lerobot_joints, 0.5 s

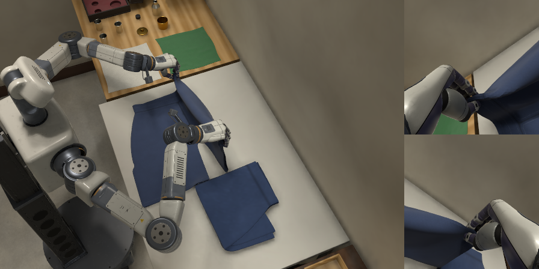R joints 78 75 -65 126 -136 75 -116, 554 -338 235, 36 -7 -93, 91 -19 36, 0, tips 15 37 125, 21 51 126, 4 52 126, -13 47 122, -28 49 109. L joints 71 36 -72 108 28 -68 61, 637 76 141, 35 -8 -93, -91 20 -36, 0, tips 16 -32 123, 21 -48 125, 3 -46 125, -12 -47 122, -28 -49 110. Torso joints 618. Base. Camera -3 -1012 1559, 32 45 -83, 80 -59 -1
{"right_j1.pos": 78.3, "right_j2.pos": 74.9, "right_j3.pos": -64.9, "right_j4.pos": 126.2, "right_j5.pos": -136.0, "right_j6.pos": 75.1, "right_j7.pos": -115.9, "right_grip.pos": 0, "right_thumb_x.pos": 15.1, "right_thumb_y.pos": 36.7, "right_thumb_z.pos": 124.9, "right_index_x.pos": 20.8, "right_index_y.pos": 51.3, "right_index_z.pos": 125.9, "right_middle_x.pos": 4.2, "right_middle_y.pos": 51.8, "right_middle_z.pos": 126.1, "right_ring_x.pos": -12.5, "right_ring_y.pos": 47.1, "right_ring_z.pos": 121.6, "right_little_x.pos": -27.8, "right_little_y.pos": 48.7, "right_little_z.pos": 109.4, "left_j1.pos": 70.6, "left_j2.pos": 36.4, "left_j3.pos": -71.8, "left_j4.pos": 108.3, "left_j5.pos": 27.7, "left_j6.pos": -68.3, "left_j7.pos": 61.2, "left_grip.pos": 0, "left_thumb_x.pos": 15.8, "left_thumb_y.pos": -32.1, "left_thumb_z.pos": 123.0, "left_index_x.pos": 21.2, "left_index_y.pos": -48.4, "left_index_z.pos": 125.0, "left_middle_x.pos": 2.6, "left_middle_y.pos": -45.8, "left_middle_z.pos": 124.8, "left_ring_x.pos": -12.4, "left_ring_y.pos": -46.6, "left_ring_z.pos": 122.0, "left_little_x.pos": -28.1, "left_little_y.pos": -48.6, "left_little_z.pos": 109.6, "t1.pos": 617.8, "forward.pos": 0.0, "left.pos": 0.0, "turn_left.pos": 0.0}

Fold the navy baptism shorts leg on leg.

{"right_j1.pos": 78.3, "right_j2.pos": 74.9, "right_j3.pos": -64.9, "right_j4.pos": 126.2, "right_j5.pos": -136.0, "right_j6.pos": 75.1, "right_j7.pos": -116.0, "right_grip.pos": 0, "right_thumb_x.pos": 19.9, "right_thumb_y.pos": 74.2, "right_thumb_z.pos": 105.6, "right_index_x.pos": 19.0, "right_index_y.pos": 29.7, "right_index_z.pos": 115.7, "right_middle_x.pos": 4.9, "right_middle_y.pos": 40.3, "right_middle_z.pos": 119.9, "right_ring_x.pos": -12.4, "right_ring_y.pos": 47.0, "right_ring_z.pos": 121.1, "right_little_x.pos": -27.8, "right_little_y.pos": 48.7, "right_little_z.pos": 109.4, "left_j1.pos": 70.6, "left_j2.pos": 36.4, "left_j3.pos": -71.8, "left_j4.pos": 108.4, "left_j5.pos": 27.7, "left_j6.pos": -68.4, "left_j7.pos": 61.1, "left_grip.pos": 0, "left_thumb_x.pos": 18.7, "left_thumb_y.pos": -62.8, "left_thumb_z.pos": 109.9, "left_index_x.pos": 18.1, "left_index_y.pos": -28.2, "left_index_z.pos": 114.4, "left_middle_x.pos": 5.5, "left_middle_y.pos": -37.0, "left_middle_z.pos": 119.7, "left_ring_x.pos": -12.4, "left_ring_y.pos": -46.6, "left_ring_z.pos": 122.0, "left_little_x.pos": -28.0, "left_little_y.pos": -48.5, "left_little_z.pos": 109.6, "t1.pos": 617.8, "forward.pos": 0.0, "left.pos": -0.1, "turn_left.pos": 0.0}
